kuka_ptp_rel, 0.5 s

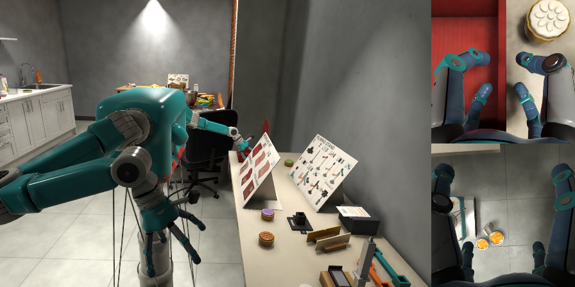R joints -49 60 58 134 -97 83 -38, 222 -538 286, 42 1 -91, -64 -71 -30, 126, tips 0 -73 123, 72 0 123, 0 72 123, -72 0 123. L joints 10 59 -14 62 -103 35 -65, 482 653 50, 63 4 -77, 59 -68 44, 45, tips 0 29 124, 29 0 123, 0 -29 123, -29 0 123. Torso joints 568. Base. Camera 319 -1017 700, -4 94 -32, 100 6 3

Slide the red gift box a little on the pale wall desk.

R: PTP_REL {A1 -0.01, A2 -0.03, A3 0.02, A4 -0.01, A5 0.01, A6 0.00, A7 -0.05}
L: PTP_REL {A1 0.15, A2 -0.20, A3 -0.10, A4 -0.32, A5 0.06, A6 -0.13, A7 -0.25}
L: GRIP(34.7)
L: SET_thumb({thumb_x 0.0, thumb_y -6.2, thumb_z 0.0})
L: SET_index({index_x -4.8, index_y 0.0, index_z -0.3})
L: SET_middle({middle_x 0.0, middle_y 4.8, middle_z -0.3})
L: SET_ring({ring_x 4.8, ring_y 0.0, ring_z -0.3})
